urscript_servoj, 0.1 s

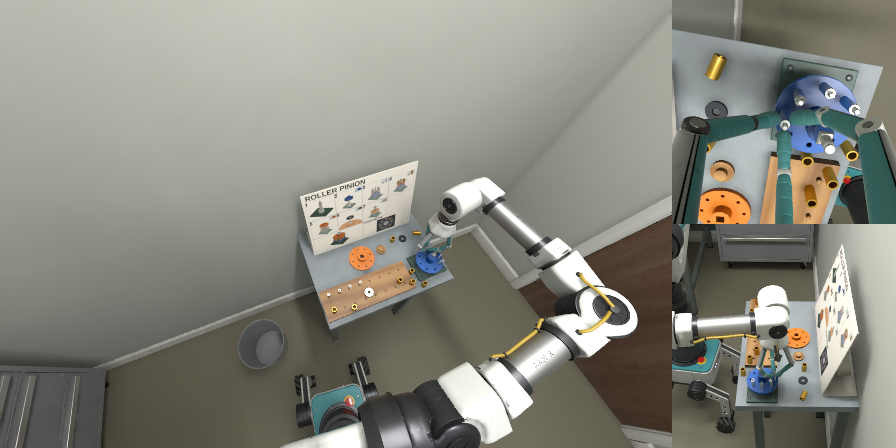R joints -35 105 46 95 -80 89 29, 511 -443 880, 0 0 -100, -97 23 0, 11, tips 0 -11 199, 11 7 199, -11 6 200. Torso joints 218. Base. Camera 195 -27 1724, 50 -12 -86, -24 -97 -1
servoj([-0.6170, 1.8331, 0.8092, 1.6575, -1.3927, 1.5523, 0.5015])
rq_move(239)
set_thumb([0.000, -0.011, 0.199])
set_index([0.011, 0.007, 0.199])
set_middle([-0.011, 0.006, 0.200])
set_torso([0.218])
set_base([0.000, 0.000, 0.0000])

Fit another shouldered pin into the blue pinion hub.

servoj([-0.5972, 1.8456, 0.8653, 1.6536, -1.3725, 1.6263, 0.5521])
rq_move(228)
set_thumb([0.000, -0.016, 0.199])
set_index([0.015, 0.009, 0.199])
set_middle([-0.015, 0.008, 0.200])
